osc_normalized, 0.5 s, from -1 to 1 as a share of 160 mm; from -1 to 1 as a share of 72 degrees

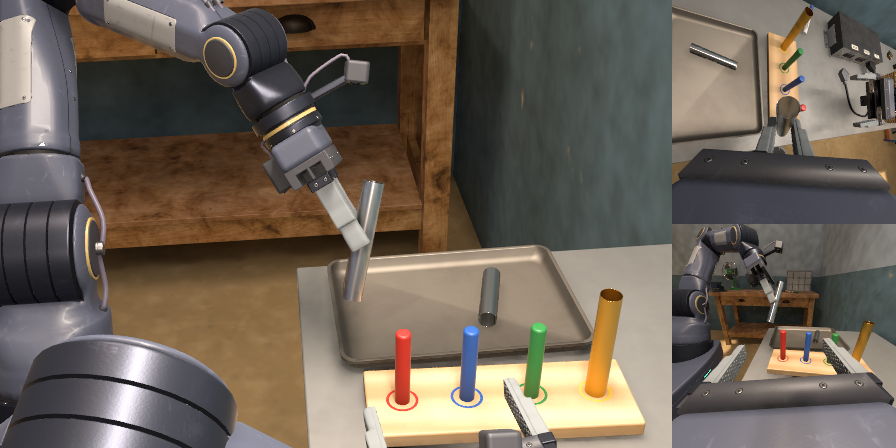R 454 -85 145, -8 99 -7, 99 8 10, 110. L 403 146 175, 46 -42 -78, -14 -90 40, 21. Camera 336 -625 671, 5 85 -53, 100 -8 -3

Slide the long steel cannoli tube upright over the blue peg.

[0.001, -0.002, 0.000, 0.000, 0.000, 0.000, -1.00, 0.318, -0.304, 0.145, 0.169, -0.099, 0.035, 1.00]
